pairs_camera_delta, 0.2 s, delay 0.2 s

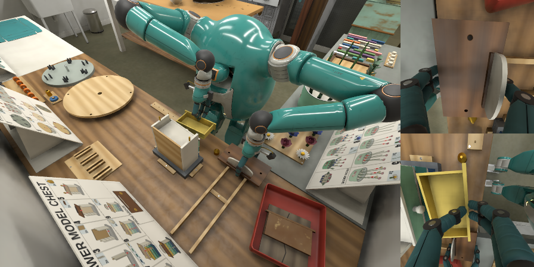R 0 -73 780, -6 71 70, 55 -56 62, 1, tips 0 -9 145, 12 8 147, -12 9 146. L 183 119 742, -1 66 75, -65 57 -50, 99, tips 0 59 146, 12 -57 147, -12 -56 147. Base. Camera 668, 1 -65 -76

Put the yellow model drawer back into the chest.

R: position x=-5 y=-24 z=-49 rotation rx=+4.2 ry=+4.0 rz=+0.3 grip=-1 thumb thumb_x=+0 thumb_y=+15 thumb_z=-8 index index_x=+0 index_y=-14 index_z=-6 middle middle_x=+0 middle_y=-13 middle_z=-6 | L: position x=+0 y=+0 z=+0 grip=-15 thumb thumb_x=+0 thumb_y=-17 thumb_z=+1 index index_x=+0 index_y=+14 index_z=+1 middle middle_x=+0 middle_y=+16 middle_z=+1 | base forward=+0 left=+0 turn_left=+0.0
